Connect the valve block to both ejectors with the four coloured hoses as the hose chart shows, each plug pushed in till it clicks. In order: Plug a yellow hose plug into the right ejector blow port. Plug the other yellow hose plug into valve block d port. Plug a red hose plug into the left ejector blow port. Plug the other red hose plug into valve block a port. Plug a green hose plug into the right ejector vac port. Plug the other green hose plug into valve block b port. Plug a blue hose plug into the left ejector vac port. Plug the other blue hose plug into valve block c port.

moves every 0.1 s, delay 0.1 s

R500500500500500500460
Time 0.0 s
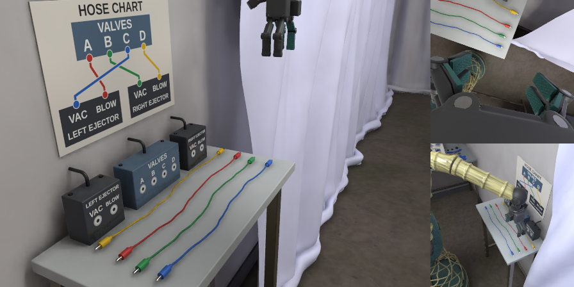C523 R540538500500600500543500590112e580449392

R499501500500501500460
R498503500500504500460
R495507501500508500460
R492512502500512500460
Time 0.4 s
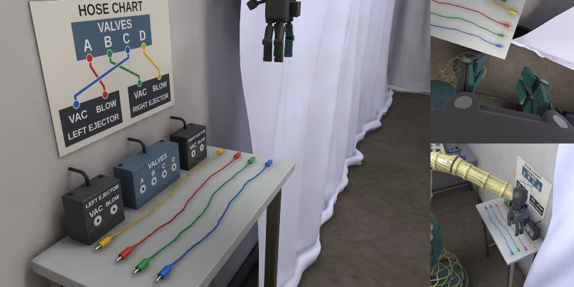C523 R539539500500600500547500588068e579450392

R490515503500516500500e486506505
R489517503500518500500e492504509
R490517504500518500500
R489517504500518500500e484508505
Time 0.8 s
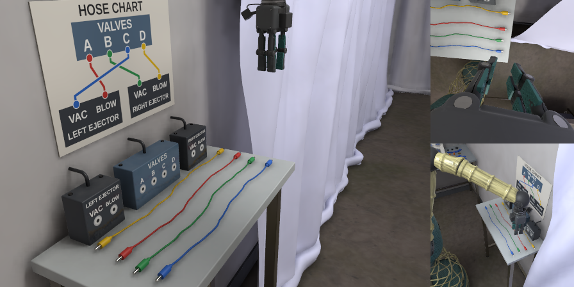C523 R535546501500600500567500574031e574452394

R487518503500519500500e491505509
R488517503500519500500e491505508
R490517504500518500500e482510503
R489517503501518500500e482510503
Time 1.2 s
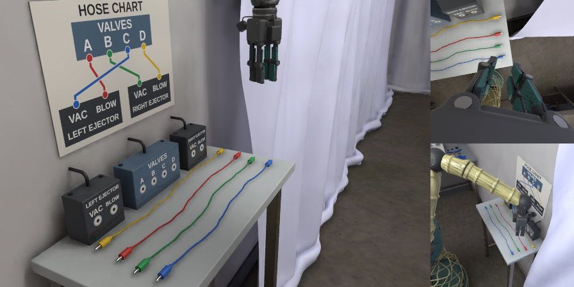C523 R529554503500600499585500552031e568455397

R487518502500519500500e491506508
R489517503500519501500e491506508
R491518505500519501500e485510505
R489518504500518500500e491507508
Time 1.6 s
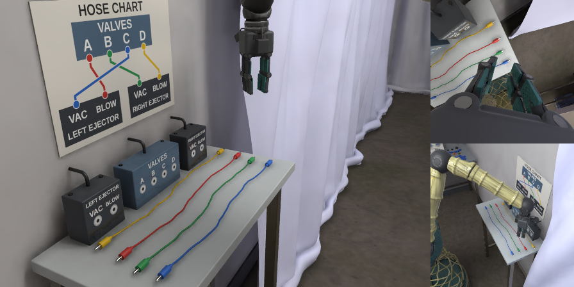C523 R524562505500600500597500525031e561459400

R488517502500518500500e493506510
R489517503500519500500e486509505
R489517504501519500500e482512503
R488518503501518500500e490508508
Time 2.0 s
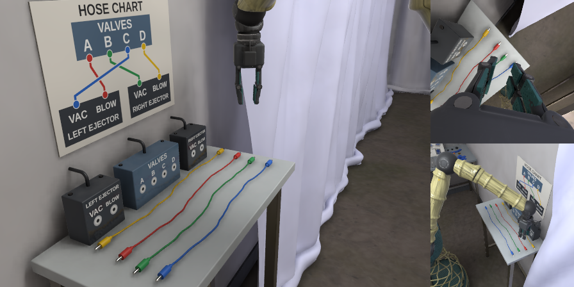C523 R519571507500600500600500493031e554465403

R488518503500519501500e492507510
R489518505500519501500e486512507
R487521505500518500500e487512509
R484524504500518500500e490510514
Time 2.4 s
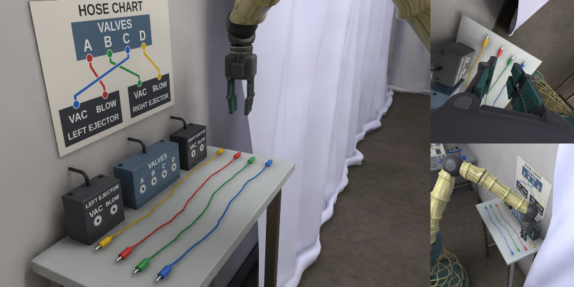C523 R513580509500600500593500465031e549469408

R484525506500519501500e485514512
R484527508501519501500e479521508
R482529507501517500500
R482528507500516500500
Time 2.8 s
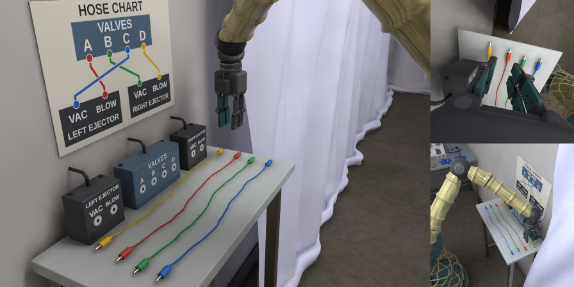C523 R505592512500600500580500440031e540478412

R486522506500513500500
R491516504500508500500
R495507502501504501500
R499502500
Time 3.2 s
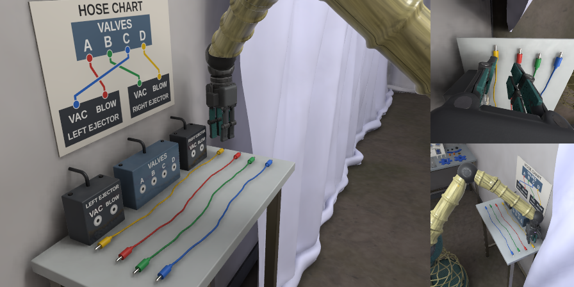C523 R500599514500600500570500429031e535484415

hold
R500500499500500500500
hold
R498502501
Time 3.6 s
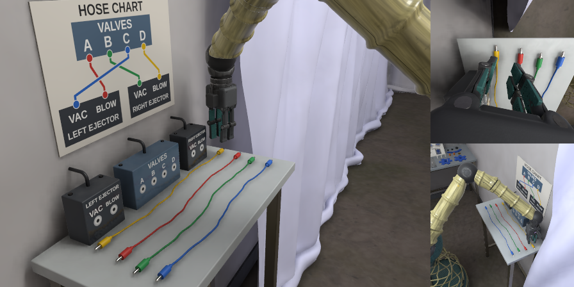C523 R500599514499600500570501429031e535484414

R495505503
R492513506
R489522507499501500500
R491525505
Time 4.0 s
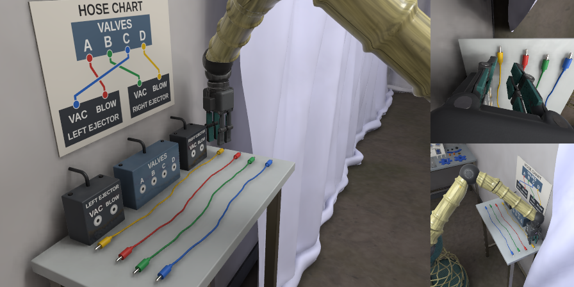C523 R497605516500600500570500428031e532488419

R497522502500500500500
R500516500
R501512499e494507501
R500508500e496505499
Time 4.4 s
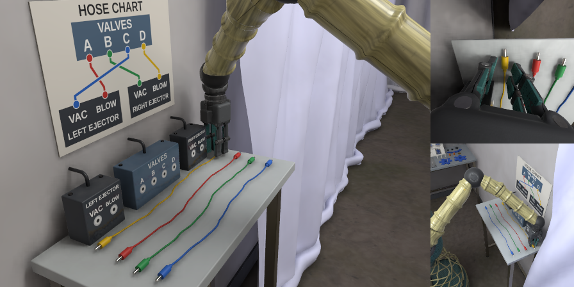C523 R496613517500600499570500428031e529492421

R500504500
hold
R500500500500500500468
hold
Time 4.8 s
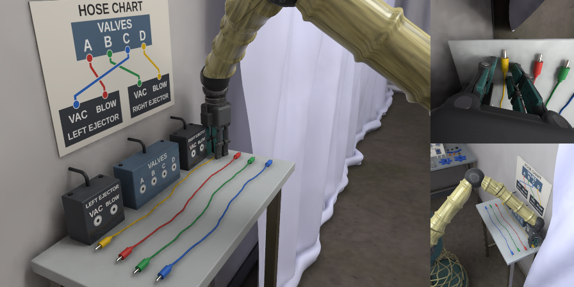C523 R496614517500600500570500428030e529493421

R500500499
hold
hold
hold
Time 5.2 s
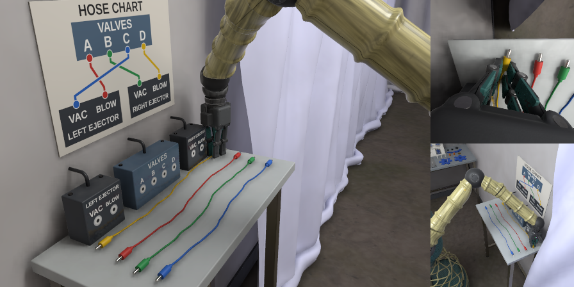C523 R496614516500600500570500429011e529493421

R503495498500499500500
R508488495500497500500
R515478491500495500500
R520472488500492500500
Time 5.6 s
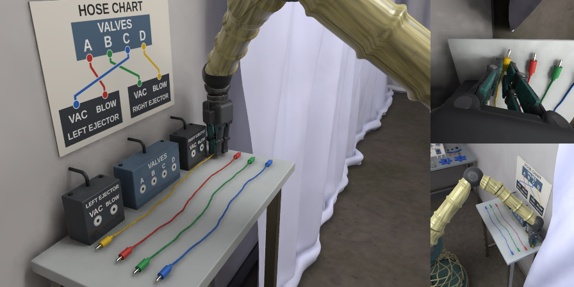C523 R500609515500600500573500432011e532488419

R518475488500487500500
R513483488500484500500
R508490490500482499500
R506492491500481499500
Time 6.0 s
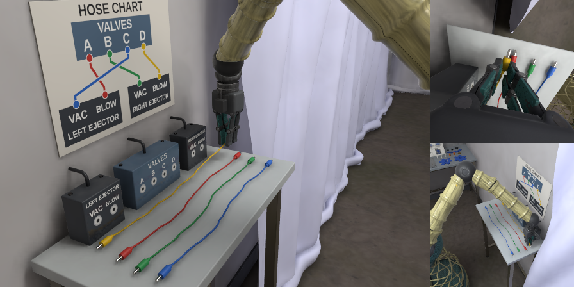C523 R506601510500600500587501450011e540478415

R505493491499481500500
R505494491499482500500e511489499
R503495492500482500500e510490498
R501496492500481500500
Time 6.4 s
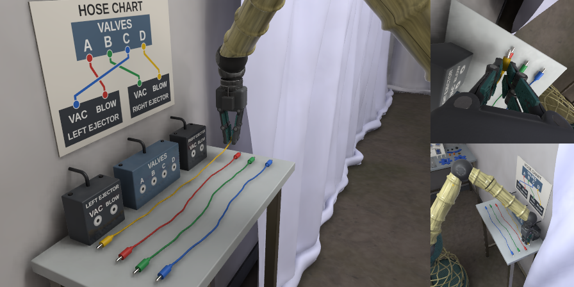C523 R508599506500600500597500477011e546473415

R501497493500482500500
R501499493500482500500
R499501494500481500500
R497501494500481500500
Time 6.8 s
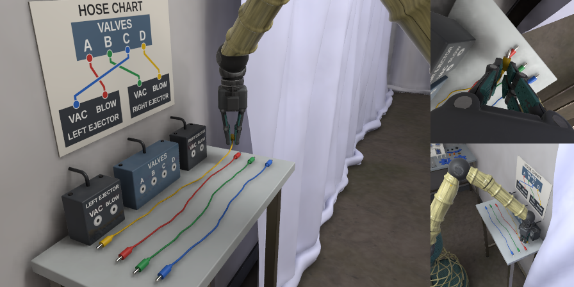C523 R508598503500600500600500506011e551469418

R497501495500482500500
R497502494500482500500
R497502494500482500500
R497501494500481500500
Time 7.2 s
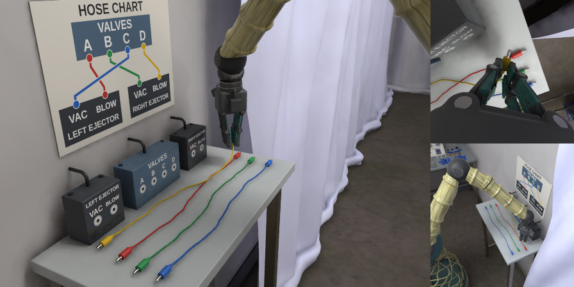C523 R507599501500600500594500534011e555467421

R498501495500481500500
R498501495500482500500
R497502495499482500500e508497508
R497502494499481500500e507497508
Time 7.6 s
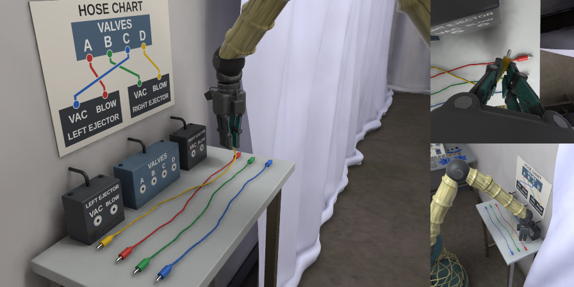C523 R506600498500600500581500559011e559465425

R497502495500481501500
R497501496500482501500
R495503498500485500500
R492505500500487500500
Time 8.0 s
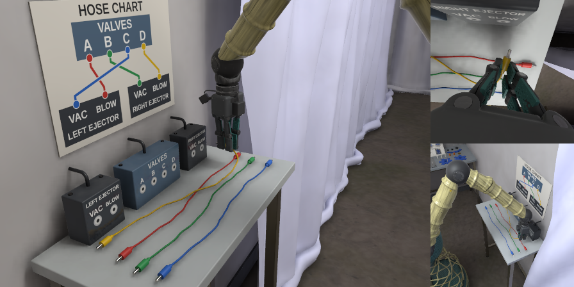C523 R504601497500600499562500579011e562464429

R489506503500489500500
R488505505500491500500
R490505505500493500500
R491505505500495501500
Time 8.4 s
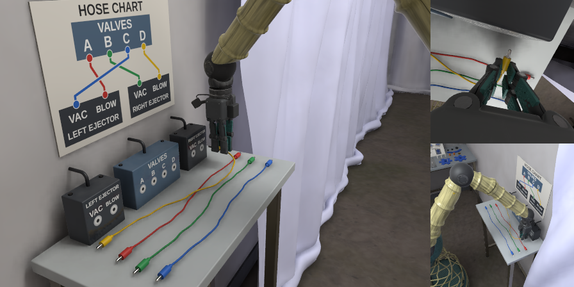C523 R500603498501600499551500586011e561466433

R495503503500497501500
hold
R500499499501500500500
hold
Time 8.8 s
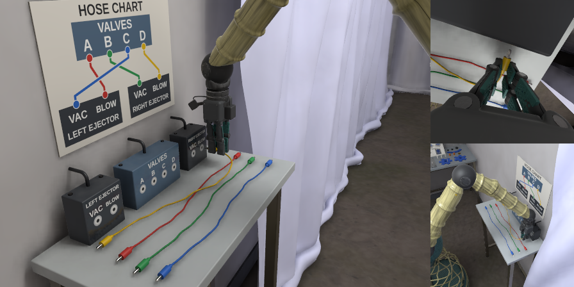C523 R498605500500600500547500588011e560468435

hold
R498500501500500499500
R496500502
R494500503
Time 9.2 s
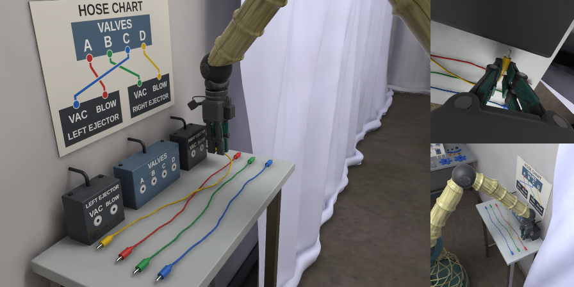C523 R497605500501600500547500588011e559468435

R495500503
R495500503
R494499503
R493499503
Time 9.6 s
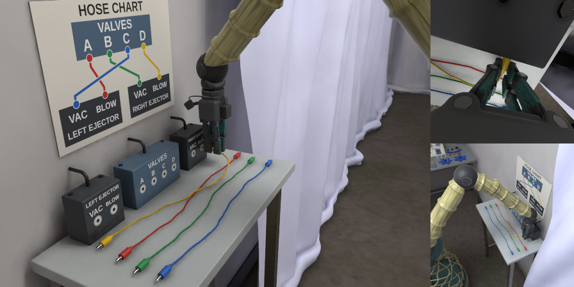C523 R495605501501600500547500588011e558469436

R492499504500500500500
R491499505
R491499505
hold
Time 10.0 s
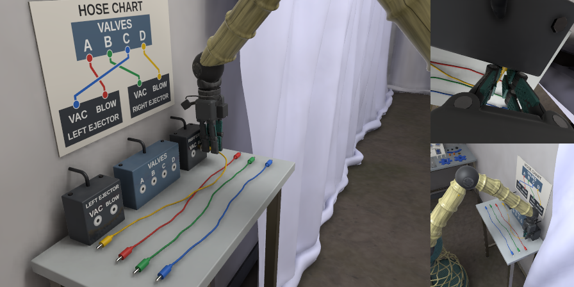C523 R493605502502600499547500588011e556472437

hold
hold
R498499501
R501499499
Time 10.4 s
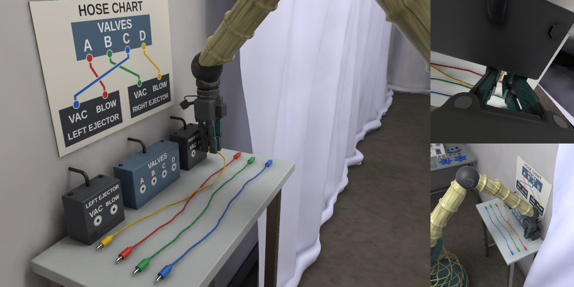C523 R492605503502600499547500588011e556471437

hold
hold
R501499499500500500514
hold
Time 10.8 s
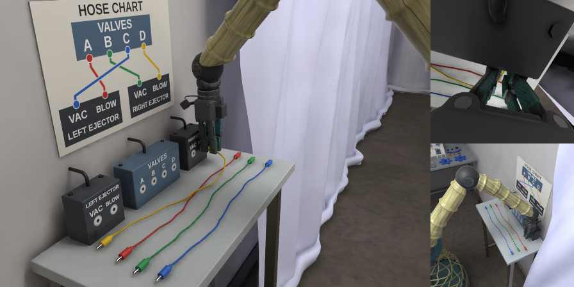C523 R493605502502600500547500588015e556471437

R500499499
hold
R500499499
R503495498500499500500
R507490495500498500500
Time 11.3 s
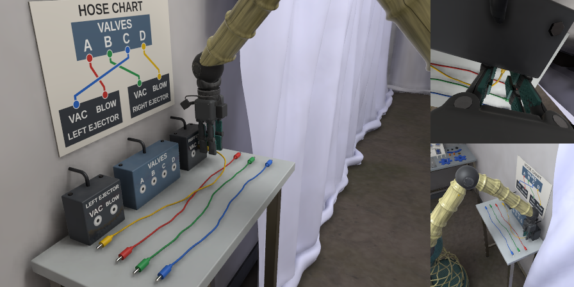C523 R493604502502600500547500588026e557470436

R508484486501494500500
R505482476502490500503
R497486467502486499500
R489492462502484499500e501492475
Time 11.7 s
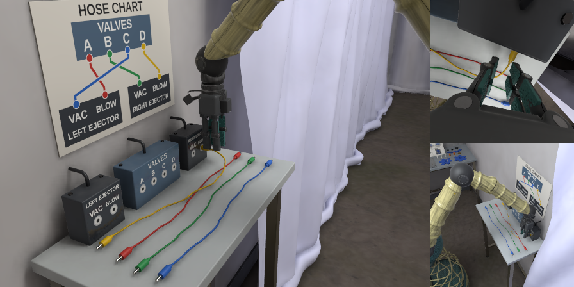C523 R496598495501600502537498593029e562464429

R485496461502483499500
R485496461502482499500
R485495460502482500500
R485496461502483500500
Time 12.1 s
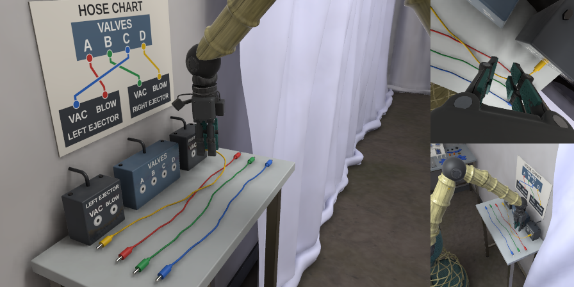C523 R489596477502600506511494599029e562461418

R483497462502482500500
R482497462502482501500
R482498463502483501500
R482499464502483501500
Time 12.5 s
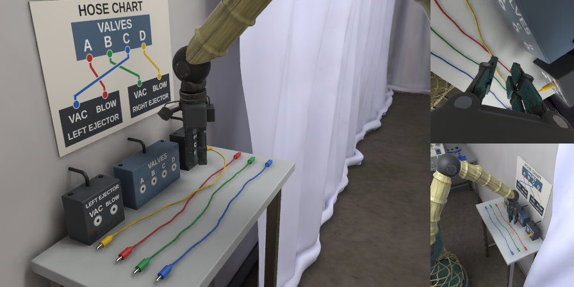C523 R482595460499600510484490598029e562460411

R479501464501482501500e496500487
R479501465501482501500e495501488
R478502466502483501500e495502491
R477503466502482502500e494504494
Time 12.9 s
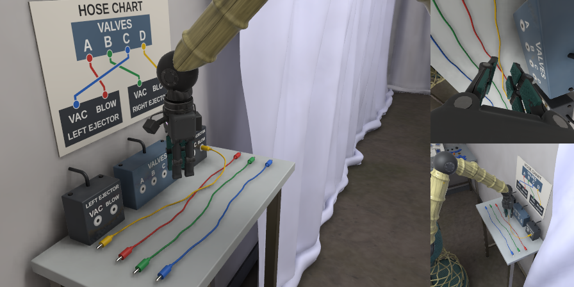C523 R473595445495599512458487590029e560460405

R476504468502482502500
R474505468501482502500
R473506468501482502500
R474506469501483502500
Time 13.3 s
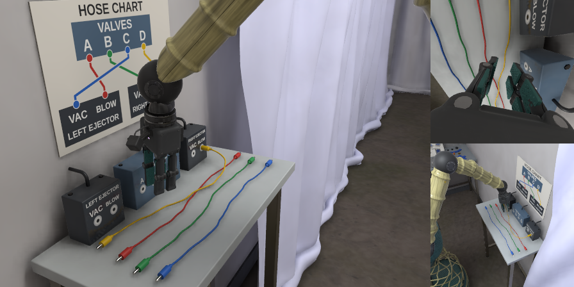C523 R464597432490599513438484577029e557462403

R474505469501483503500
R474506469501482503500
R476506472501484502500
R479505476501486502500
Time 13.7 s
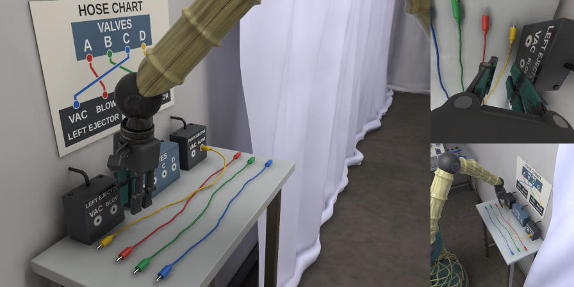C523 R451600417483598512418480554029e551467402

R485503482500490502500
R491501489500494502500
R496500495500497501500
R499500499
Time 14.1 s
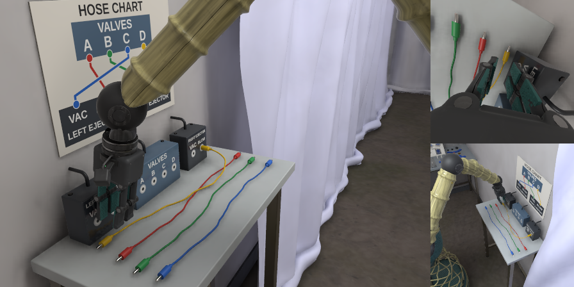C523 R445601410480598510412478542029e549469402

hold
hold
R499504501500500500492
R498509501
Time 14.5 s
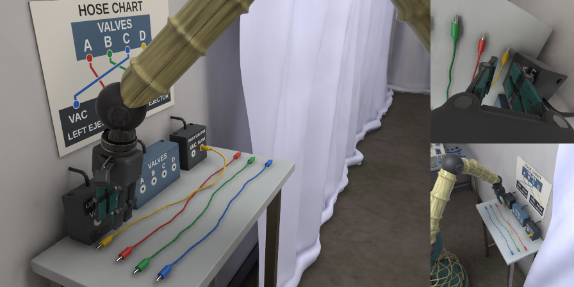C523 R445601410480598510412478542029e548469403

R497516503
R496520504
R497520503500501500500
R497517502
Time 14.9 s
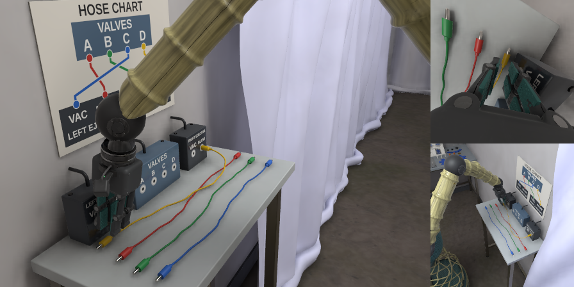C523 R443609411480598510412478542021e543473403

R498513501
R499510501
hold
R500501500
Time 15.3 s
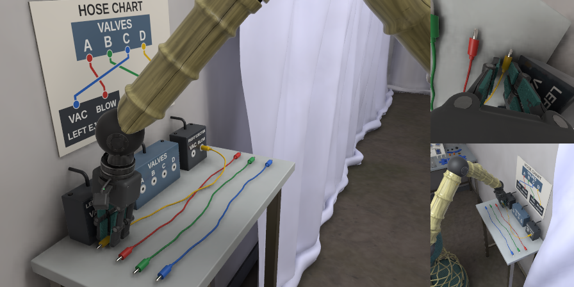C523 R442614412480598510412478543021e541476404

R500501500500500501479
hold
hold
hold
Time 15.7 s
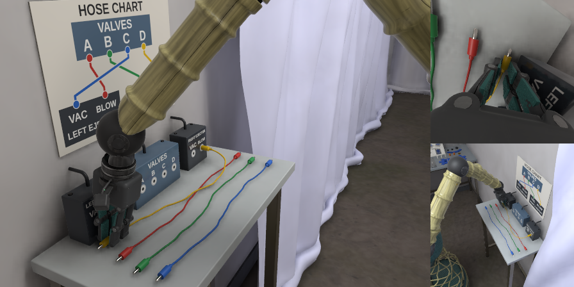C523 R442614412480597510413478543012e541475404

hold
hold
R502495498500501500500
R506488496500503499500
R512476495500505499500e516484487
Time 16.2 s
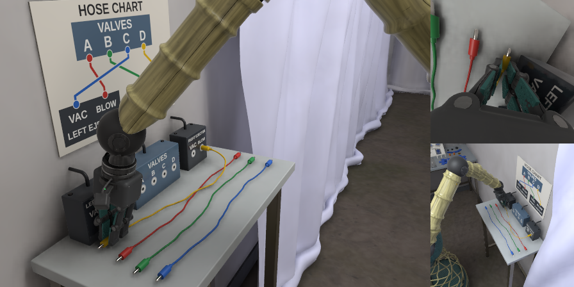C523 R443613411480597510413478544012e542475403

R518468496499508499500e523479485
R522465504499513498500e525478488
R524468514498517497500e524481492
R524472519498519497500e523483495
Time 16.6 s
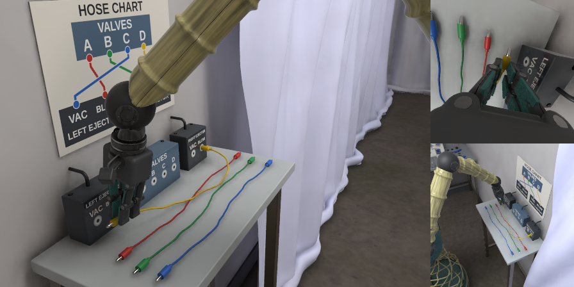C523 R453597413484598512423480561012e553464397

R523475520498519497500e520486495
R522478522498519498500
R522484523498519498500
R520491524498519498500
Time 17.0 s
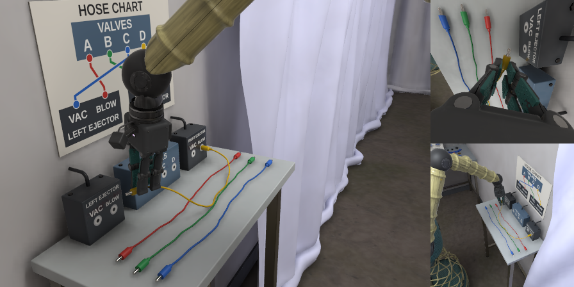C523 R463588422490599512443484581012e562459395

R518496525498518498500
R518502526498519498500
R517507527498519498500
R516510527497518499500
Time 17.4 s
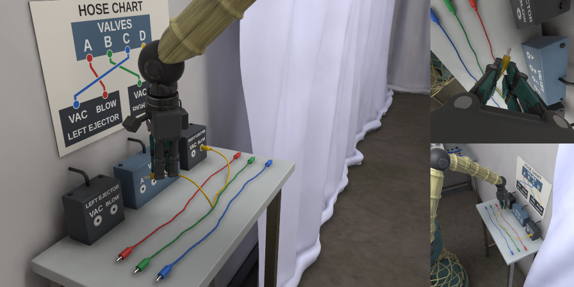C523 R471588434496599511469488594012e563458397

R515511527497518499500
R515511527498518499500
R516511527498519499500
R516511527498519500500e494504506
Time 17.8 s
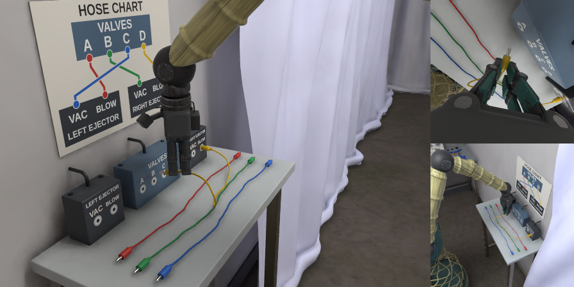C523 R477593446499600507496493600012e561460402

R516511527498519500500
R515511527498518500500
R514511526498518500500
R510511524498516500500
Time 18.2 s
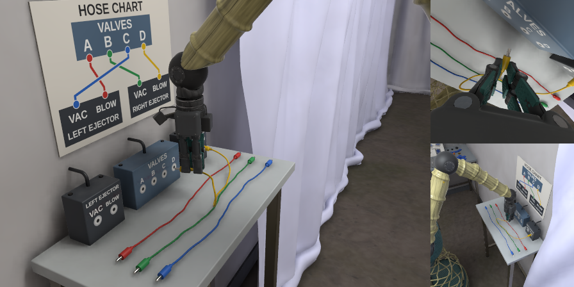C523 R484598458500600503525497597012e558462407

R504510520499514501500
R497509515499512501500
R492508511499510500500
R490507509500507500500
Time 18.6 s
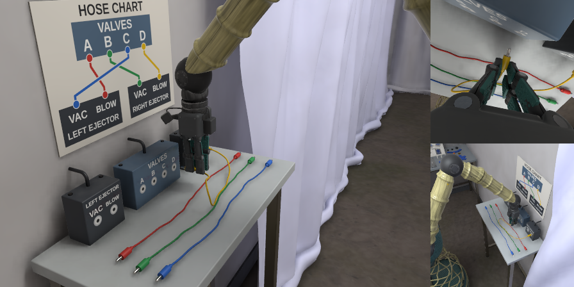C523 R484602465500600501541499591012e556464411

R490505506500505501500
R494502503500503501500
hold
hold
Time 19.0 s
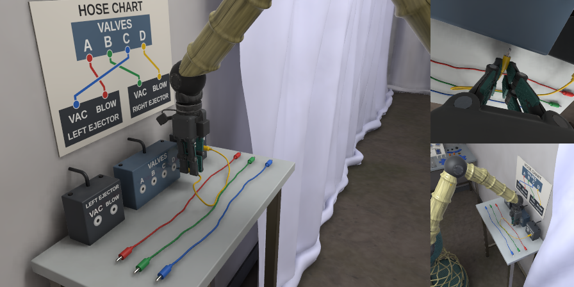C523 R480604467499600501547500588012e552467412

hold
R498500501499500499500
R496500502
R495500502499500499500
R496500502
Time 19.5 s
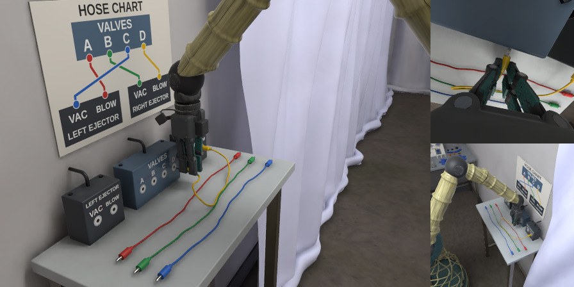C523 R479604468500600500547500588012e551468413

R495499503
R494499503
R492500504
R491501504
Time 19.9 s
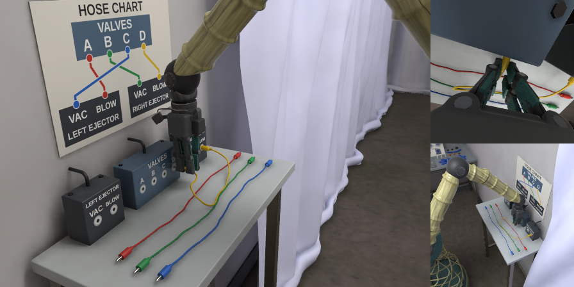C523 R477604469501600499547500588012e549470414

R491501504
R491501505
R491501504
hold
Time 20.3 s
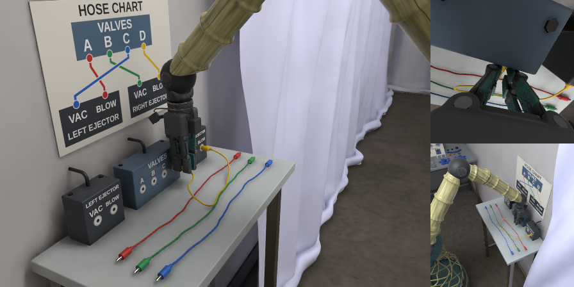C523 R475604470502600499547500588012e548471415

hold
R498501501
R501501499
hold
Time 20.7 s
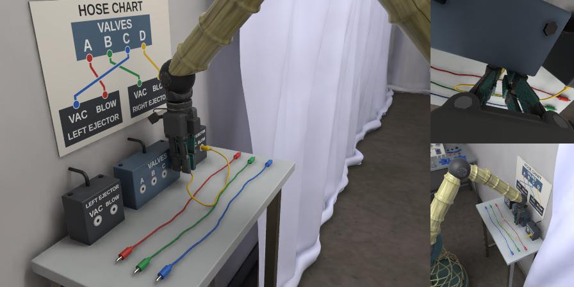C523 R475604470502600499547500588012e548471415

R501500499
hold
hold
R501500499500500500514
hold
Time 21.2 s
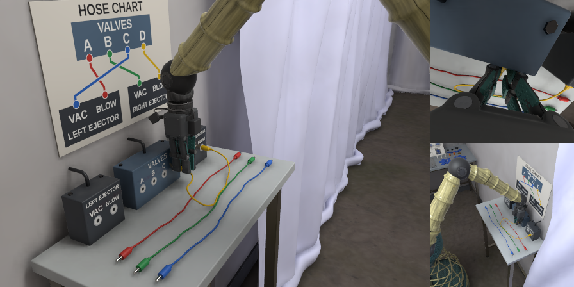C523 R475604470501600500547500588012e549470415

hold
hold
R502497499500499500500
R505492497
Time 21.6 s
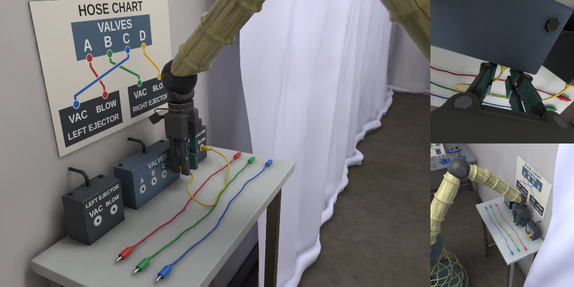C523 R476604470501600500547500588026e549470415

R508487491500496500506
R508483482500491500500
R504484476500487500500
R497489472500483500500e509492489
